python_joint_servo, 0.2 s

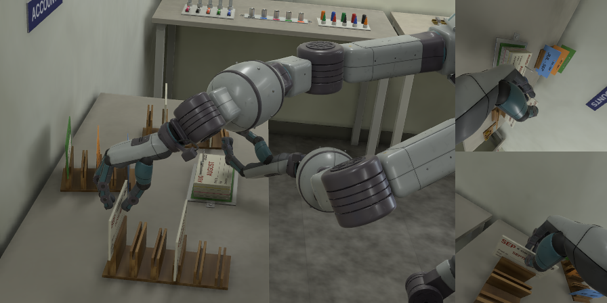R joints 114 -19 -88 38 40 -65 69, 938 357 156, 19 1 -98, 98 -1 19, 15, tips 21 40 153, 34 76 155, 10 76 154. L joints 104 36 -113 121 -30 -65 -94, 708 -53 144, 66 -59 46, -60 -5 80, 22, tips 22 -37 153, 30 -80 155, 6 -79 154. Torso joints 407. Base. Camera 710 1671 907, 1 -91 -42, -100 -5 8
right.servo_j([1.993, -0.339, -1.535, 0.668, 0.698, -1.142, 1.203])
right.gripper.move(0.015)
right.move_thumb(0.021, 0.040, 0.153)
right.move_index(0.034, 0.076, 0.155)
right.move_middle(0.010, 0.076, 0.154)
left.servo_j([1.823, 0.630, -1.967, 2.111, -0.529, -1.137, -1.649])
left.gripper.move(0.022)
left.move_thumb(0.022, -0.037, 0.153)
left.move_index(0.030, -0.080, 0.155)
left.move_middle(0.006, -0.079, 0.154)
torso.move(0.407)
base.move(0.000, 0.000, 0.000)

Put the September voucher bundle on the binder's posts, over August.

right.servo_j([1.987, -0.339, -1.537, 0.669, 0.692, -1.138, 1.207])
right.move_index(0.034, 0.075, 0.154)
right.move_middle(0.010, 0.077, 0.155)
left.move_thumb(0.022, -0.036, 0.153)
left.move_middle(0.005, -0.080, 0.155)
